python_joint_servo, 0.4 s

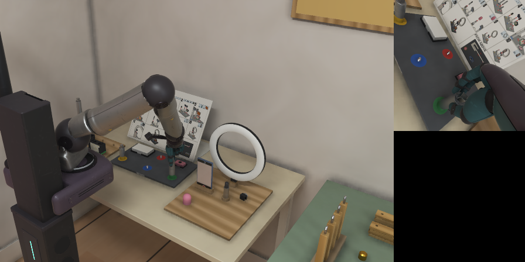R joints 65 58 47 114 -19 9 -57, 476 -84 837, -1 1 -100, 80 61 0, 17, tips 16 30 124, 23 60 125, 6 62 125, -9 40 59, -21 39 53. Torso joints 703. Base. Camera -679 -1016 1781, 72 50 -47, 58 -81 2
arm.servo_j([1.137, 1.013, 0.827, 1.992, -0.331, 0.155, -1.002])
arm.gripper.move(0.017)
arm.move_thumb(0.016, 0.030, 0.124)
arm.move_index(0.023, 0.060, 0.125)
arm.move_middle(0.006, 0.062, 0.125)
arm.move_ring(-0.009, 0.040, 0.059)
arm.move_little(-0.021, 0.039, 0.053)
torso.move(0.703)
base.move(0.000, 0.000, 0.000)

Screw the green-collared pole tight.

arm.servo_j([0.571, 0.751, 0.391, 2.193, 0.482, -0.472, -0.592])
arm.gripper.move(0.002)
arm.move_thumb(0.018, 0.051, 0.117)
arm.move_index(0.022, 0.052, 0.123)
arm.move_middle(0.006, 0.054, 0.122)
arm.move_ring(-0.010, 0.041, 0.057)
arm.move_little(-0.021, 0.040, 0.052)
